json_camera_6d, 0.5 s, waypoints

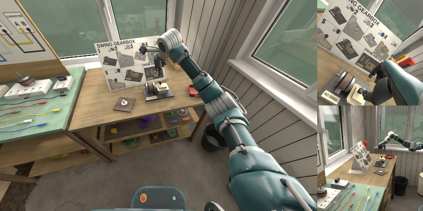R -3 -196 626, -1 63 78, -26 -75 60, 22, tips 15 21 124, 15 73 125, 6 43 74, -10 40 66, -21 39 60. Base. Camera 1270, 0 -65 -76
{"arm": {"position": [-0.003, -0.196, 0.626], "rotation": [-0.966, 0.197, -0.169, -0.260, -0.753, 0.604], "gripper": 0.022, "thumb": [0.015, 0.021, 0.124], "index": [0.015, 0.073, 0.125], "middle": [0.006, 0.043, 0.074], "ring": [-0.010, 0.040, 0.066], "little": [-0.021, 0.039, 0.060]}, "base": [0.000, 0.000, 0.000]}

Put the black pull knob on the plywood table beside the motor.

{"arm": {"position": [0.011, -0.155, 0.671], "rotation": [-0.968, 0.190, -0.165, -0.251, -0.755, 0.606], "gripper": 0.022, "thumb": [0.015, 0.021, 0.124], "index": [0.015, 0.073, 0.125], "middle": [0.007, 0.043, 0.075], "ring": [-0.009, 0.040, 0.066], "little": [-0.020, 0.039, 0.060]}, "base": [0.000, 0.000, 0.000]}
